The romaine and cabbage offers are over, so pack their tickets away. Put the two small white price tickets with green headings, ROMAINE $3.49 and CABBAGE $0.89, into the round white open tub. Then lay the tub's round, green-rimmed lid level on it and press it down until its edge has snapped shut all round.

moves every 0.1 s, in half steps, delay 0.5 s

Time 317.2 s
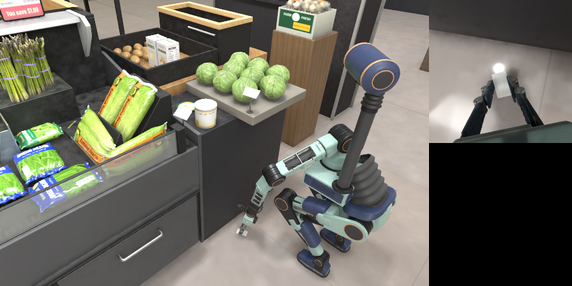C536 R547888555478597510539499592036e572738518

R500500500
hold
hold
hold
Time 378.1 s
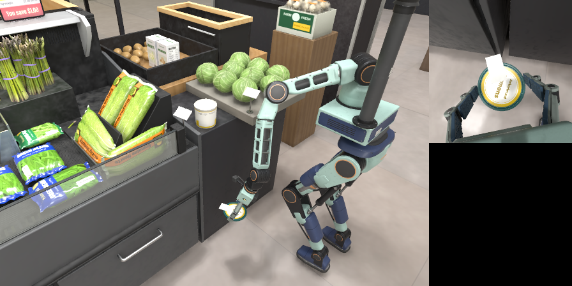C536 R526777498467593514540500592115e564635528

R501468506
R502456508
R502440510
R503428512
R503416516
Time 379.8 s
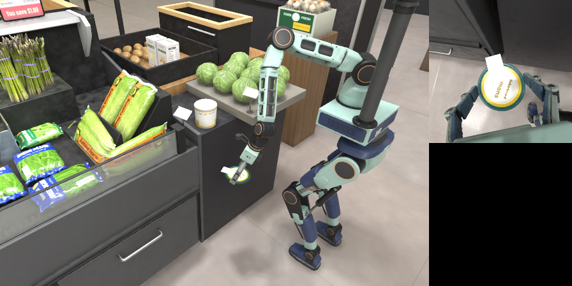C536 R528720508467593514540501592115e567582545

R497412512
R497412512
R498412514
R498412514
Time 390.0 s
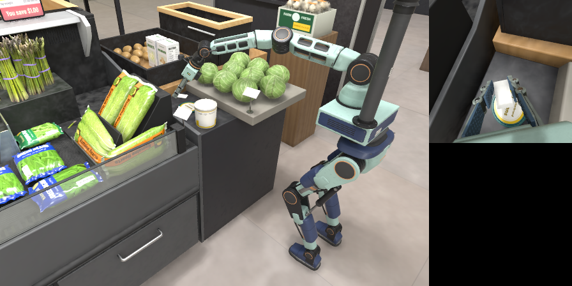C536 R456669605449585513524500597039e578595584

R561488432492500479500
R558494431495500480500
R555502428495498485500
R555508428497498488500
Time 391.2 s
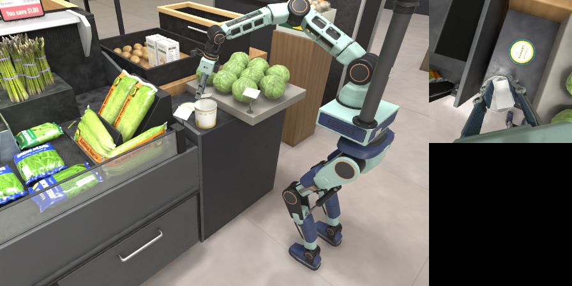C536 R487656568475597506524500597039e588568582

R503518496
R504536494
R503548496
R500552500
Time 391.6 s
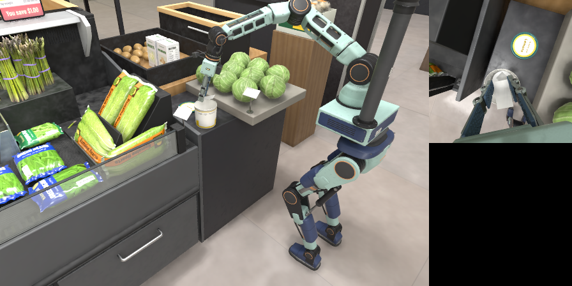C536 R489656566477597506524500597039e588568581

R500556500
R499554498
R500552500
R501548502
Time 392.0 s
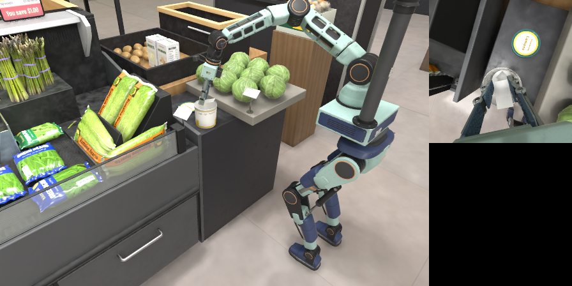C536 R489663565477597506524500597039e587570582

R500542500
R500534500
R500526500
R500518500
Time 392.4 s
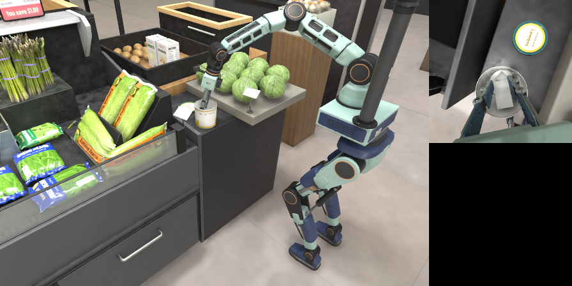C536 R489675565477597506524500597039e584575583

R500508500
R500502500500500500504
hold
hold
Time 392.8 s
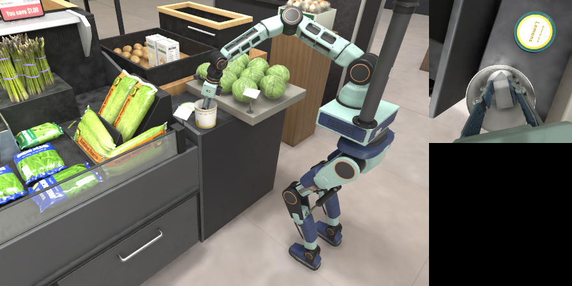C536 R489683565477597506524500597039e583579583

hold
hold
hold
R500490500
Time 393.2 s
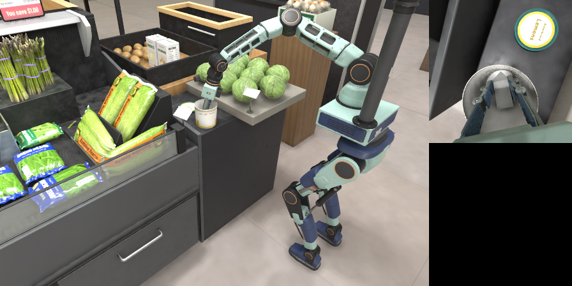C536 R489684565477597506524500597043e582580583

R500480500500500500497
R500464500
R500450500
R500436500
R499426503
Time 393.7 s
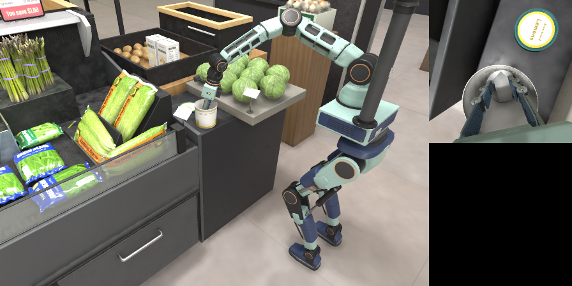C536 R489683565477597505524500597043e582579583

R496424506501496502500
R492430515501490506540
R482444533499480512540
R475460551499468516540
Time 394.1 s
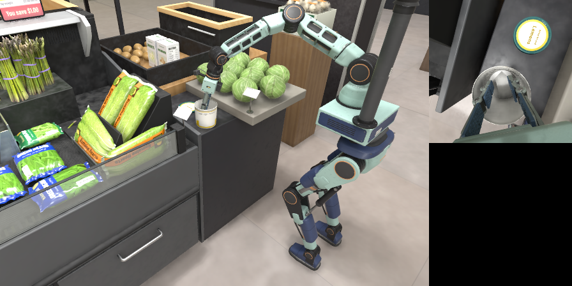C536 R489673565477597506524500597040e585574582

R463478568499456521540
R455492578498450525540
R457508582498452525540
R459518579498458523540
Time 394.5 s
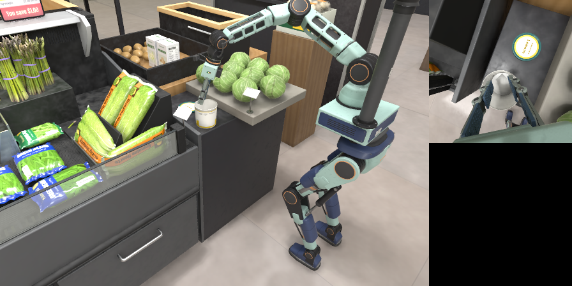C536 R487657569471596504516501599052e590569585

R461532571500470518528
R465546567501482513500
R472552553502490508500
R478548539
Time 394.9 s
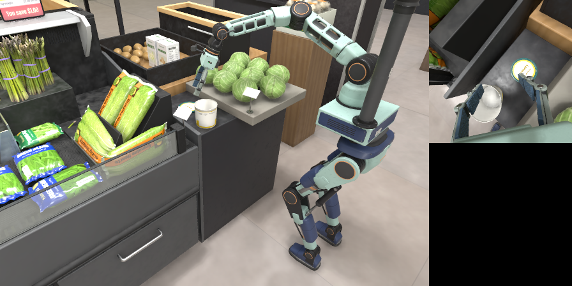C536 R478655585457590489480502598108e595580597

R485538525
R490524516
R495510509
hold
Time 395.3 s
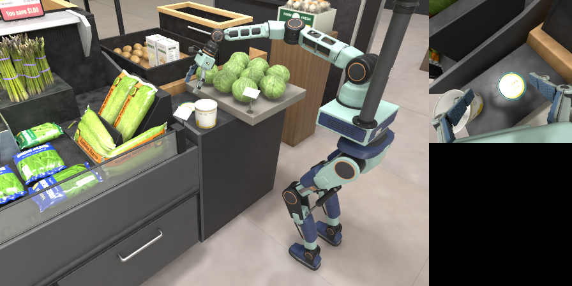C536 R471664600451585481464500593135e592597601

hold
hold
R499518498
R499540498
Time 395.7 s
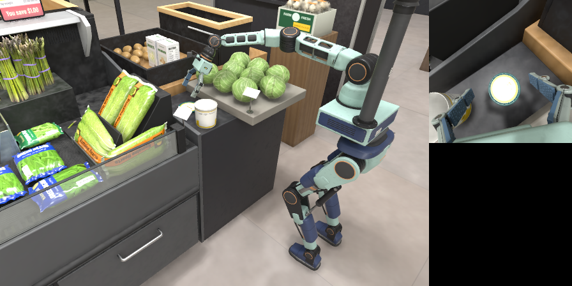C536 R469670604451585481464500593135e589603599

R499562498
R497572499
R497570499
R497556499
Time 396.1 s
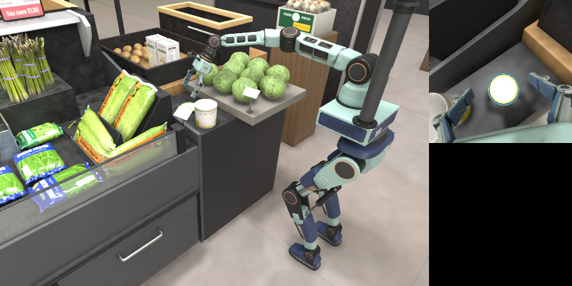C536 R469671604450585481464500593135e589603599

R501536497
R500522500
R501512502
R500504500500500500470
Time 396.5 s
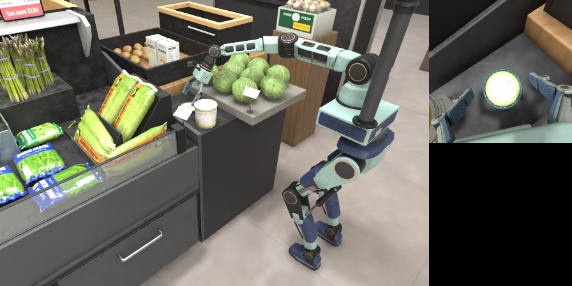C536 R468685603451585481464500593135e587612598

hold
hold
hold
hold
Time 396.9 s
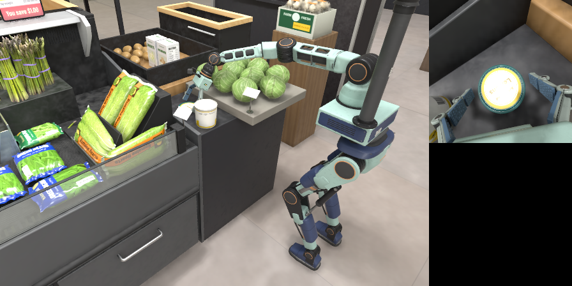C536 R468691603450585481464500593135e587615598

hold
hold
hold
R499490498
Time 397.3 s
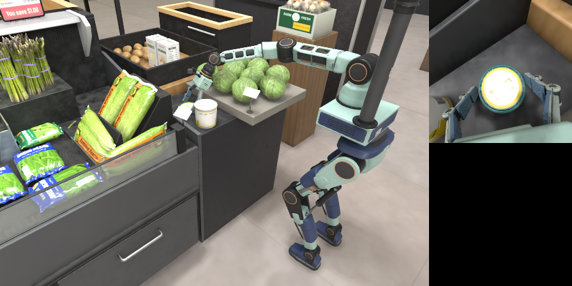C536 R468691603450585481464500593117e587615598

R501474497
R505446496
R507426490
R509410482
R515404471
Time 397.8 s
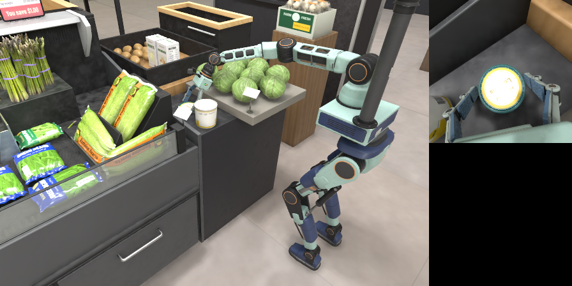C536 R468690603450585481464500593117e587614598

R525412455
R533426443
R541448432e537430509
R548470423
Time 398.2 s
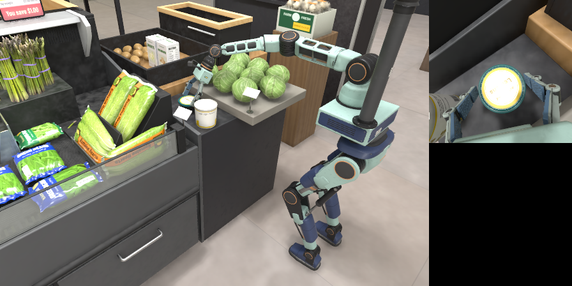C536 R469675601450585482464499593117e590604601

R551488415
R550498417
R545504426
R538506436
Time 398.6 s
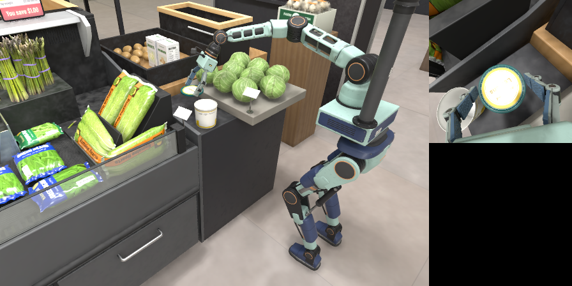C536 R476659589450585482464499593117e598588603

R527504454
R516502473
R507502488
R502500495497500499500
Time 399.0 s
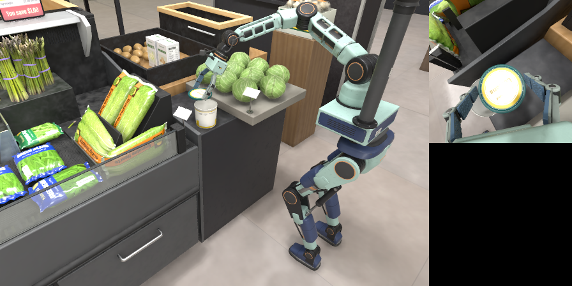C536 R487658571450585482464499593117e605576603

hold
hold
R500512500
R499522498
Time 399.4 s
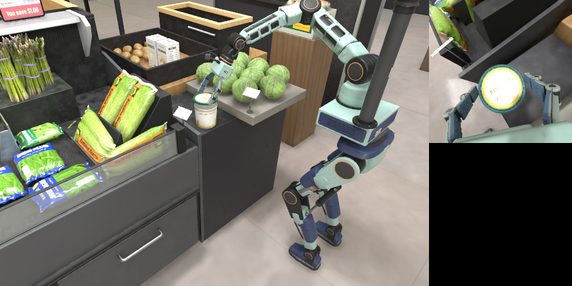C536 R492659564450585482464499593117e606572601

R499524498
R502520499
R502516499
R500512500
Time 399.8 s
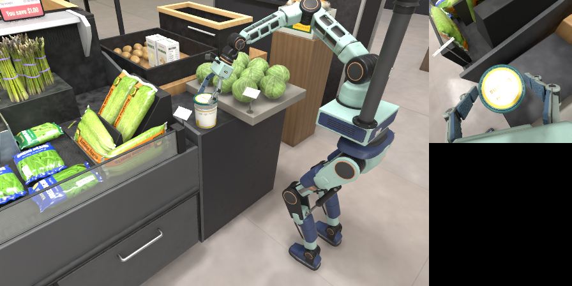C536 R491659564451585481464500593117e606573601

R498506501
R500506500500500500518
hold
hold
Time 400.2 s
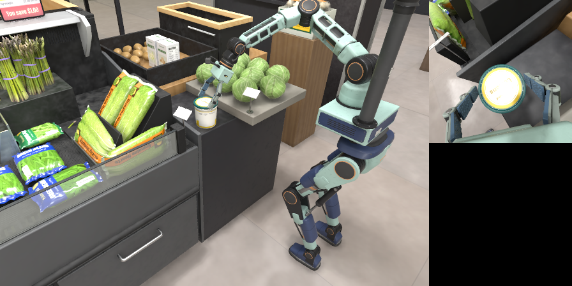C536 R492664564451585481464500593117e605574602

hold
hold
hold
R500496500
